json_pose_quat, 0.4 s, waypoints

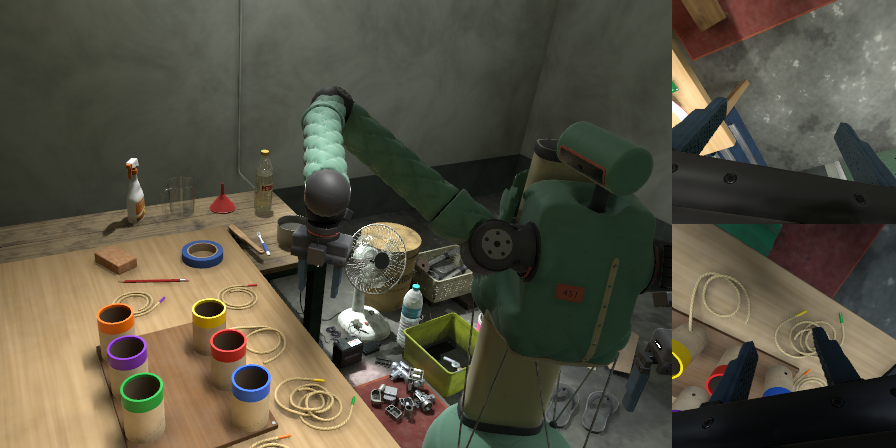R 400 -661 194, 0 0 -100, 23 97 0, 57. L 707 -120 259, 0 0 -100, 0 100 0, 110. Camera 1350 -637 833, -89 0 -46, -5 99 9
{"right": {"position": [0.400, -0.661, 0.194], "rotation": [0.001, -0.117, -0.993, 0.000], "gripper": 0.057}, "left": {"position": [0.707, -0.120, 0.259], "rotation": [0.000, 0.000, -1.000, 0.001], "gripper": 0.110}}

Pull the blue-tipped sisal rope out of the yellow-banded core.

{"right": {"position": [0.399, -0.719, 0.110], "rotation": [-0.002, -0.281, -0.960, -0.001], "gripper": 0.025}, "left": {"position": [0.707, -0.119, 0.259]}}
